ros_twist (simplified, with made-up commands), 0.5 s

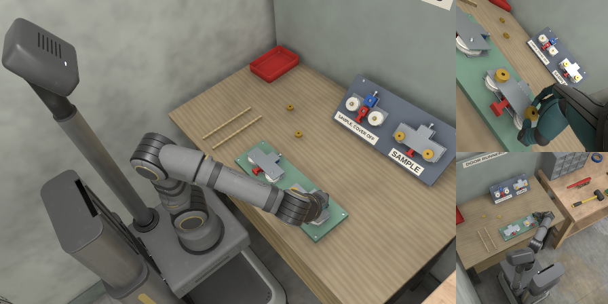R 314 -234 41, -2 1 -100, 99 14 -2, 16, tips 14 20 90, 15 59 92, 6 37 60. Base. Camera -17 -550 891, 25 58 -77, 80 -57 -17

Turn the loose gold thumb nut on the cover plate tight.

twist: {linear: {x: 0.002, y: 0.002, z: 0.001}, angular: {x: 0.00, y: -0.01, z: 2.00}}
gripper: {position: 0.016}
thumb: {thumb_x: 0.000, thumb_y: 0.000, thumb_z: 0.000}
index: {index_x: -0.003, index_y: 0.000, index_z: 0.000}
middle: {middle_x: 0.000, middle_y: 0.000, middle_z: 0.000}
cmd_vel: {linear: {x: 0.000, y: 0.000}, angular: {z: 0.000}}
